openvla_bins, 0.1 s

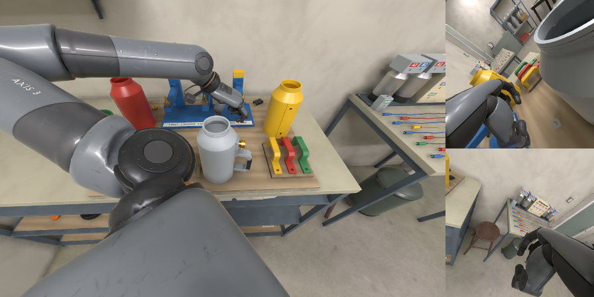R 637 152 129, 0 65 76, 48 -67 57, 7, tips 17 30 107, 25 63 109, 6 44 75, -13 40 66. L 30 -104 546, 5 52 85, -100 -4 9, 19, tips 17 -22 108, 26 -71 109, 6 -44 75, -13 -40 66. Base. Head 53 50. Camera 478, 0 -64 -76

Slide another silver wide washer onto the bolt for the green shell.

128 128 128 128 128 128 18 128 128 128 128 128 128 128 128 128 128 128 128 126 140 137 129 135 137 51 128 128 128 128 128 128 128 128 128 128 128 128 128 128 128 128 128
